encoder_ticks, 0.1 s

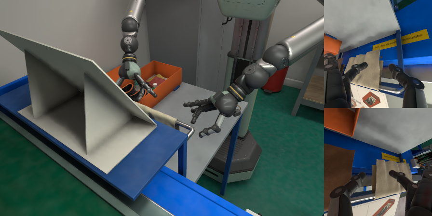R joints 85 41 -107 74 -20 2 0, 784 -183 210, 61 45 -66, -59 81 0, 55, tips 0 -38 145, 23 102 130, 0 34 147, -23 98 133. L joints 84 37 -106 75 -21 -1 1, 781 132 210, 60 -46 -66, 61 79 0, 49, tips 0 34 145, 23 -98 133, 0 -32 147, -23 -99 132. Torso joints 887. Base. Camera 1274 372 711, -62 -49 -61, -59 80 -5
3012,2511,828,2893,1824,2074,2048,55,0,-38,145,23,102,130,0,34,147,-23,98,133,3004,2463,843,2901,1813,2036,2063,49,0,34,145,23,-98,133,0,-32,147,-23,-99,132,887,0,0,2048

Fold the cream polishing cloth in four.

3002,2504,831,2872,1840,2089,2037,48,0,-34,144,23,101,131,0,28,146,-23,102,130,2993,2461,848,2892,1834,2032,2060,50,0,34,145,23,-103,129,0,-33,147,-23,-103,129,887,0,0,2048
